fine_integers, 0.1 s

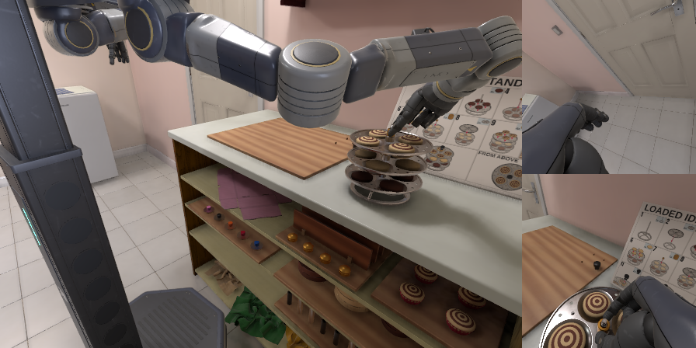R 432 -551 1047, -9 50 -86, 99 17 0, 8, tips 15 31 124, 16 61 126, 7 45 63, -10 43 56, -22 41 51. L 335 504 1167, 0 0 -100, -79 -61 0, 96, tips 15 12 123, 21 -106 124, 4 -106 125, -13 -107 122, -28 -104 102. Base. Camera -237 -687 1230, 70 56 -44, 62 -78 -1
43249,-55057,104712,-17404,-20610,-4651,759,1550,3053,12417,1569,6118,12563,652,4506,6310,-966,4304,5580,-2190,4140,5116,33528,50353,116710,-28201,13788,-18,9600,1508,1201,12308,2107,-10566,12423,400,-10620,12530,-1252,-10690,12154,-2812,-10438,10222,0,0,0

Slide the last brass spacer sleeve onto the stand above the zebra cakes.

43252,-55055,104683,-17404,-20605,-4651,1741,1450,2253,12417,1469,7018,12563,652,4506,6510,-966,4204,5780,-2133,4070,5132,33530,50329,116724,-28210,13794,-26,9600,1508,1201,12308,2107,-10566,12423,400,-10620,12530,-1252,-10690,12154,-2812,-10438,10221,0,5,3
